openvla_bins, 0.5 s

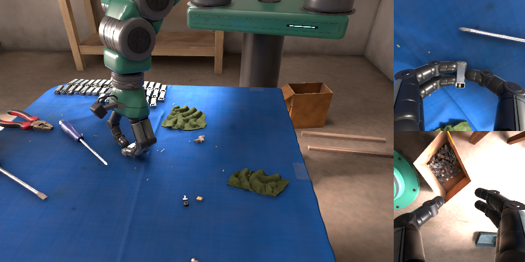R -270 -147 1107, -4 86 51, -96 10 -25, 50, tips 0 -34 145, 12 33 147, -12 34 147. L -144 42 615, -9 88 46, -77 -36 53, 11, tips 0 16 129, 12 -12 131, -12 -12 130. Camera 1088, -2 -82 -57

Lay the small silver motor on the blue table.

128 128 128 128 128 128 101 128 128 128 128 128 128 128 128 128 128 129 128 128 128 128 23 128 133 130 128 124 130 128 124 129
